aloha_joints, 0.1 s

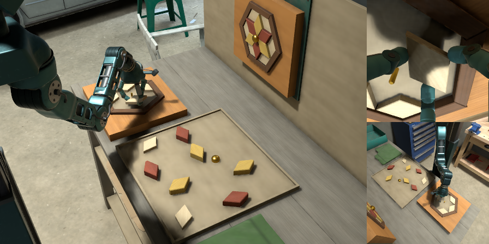R joints -48 34 85 -11 -82 -165, 453 380 67, 0 0 -100, -86 -50 1, 50, tips 0 -33 152, 30 17 152, -28 16 152. Torso joints 647. Base. Camera 43 -1060 1098, 31 72 -62, 90 -43 -6
[-0.835, 0.599, 1.492, -0.197, -1.424, -2.874, 0.34, 0.000, -0.033, 0.152, 0.030, 0.017, 0.152, -0.028, 0.016, 0.152, 0.647, 0.000, 0.000, 0.000]

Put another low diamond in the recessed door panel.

[-0.835, 0.594, 1.496, -0.195, -1.418, -2.877, 0.24, 0.000, -0.027, 0.150, 0.020, 0.012, 0.148, -0.018, 0.013, 0.149, 0.647, 0.000, 0.000, 0.000]
